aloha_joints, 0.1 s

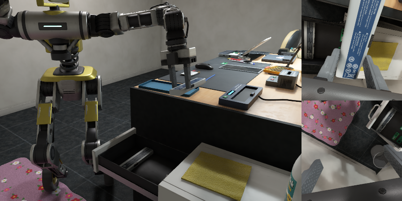R joints 143 -9 -113 49 149 -105 55, 399 60 604, 0 0 -100, 0 100 0, 110. L joints 117 69 -121 84 91 -79 -33, 476 483 315, 13 13 -98, 70 69 19, 43. Torso joints 258. Camera 1196 272 534, -93 14 -35, 14 99 0
[2.043, 1.209, -2.118, 1.465, 1.586, -1.383, -0.570, 0.39, 2.496, -0.156, -1.974, 0.856, 2.594, -1.826, 0.951, 1.00, 0.258]

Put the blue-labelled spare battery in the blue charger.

[2.094, 1.352, -2.099, 1.497, 1.491, -1.418, -0.665, 0.30, 2.497, -0.154, -1.974, 0.859, 2.594, -1.825, 0.952, 1.00, 0.258]
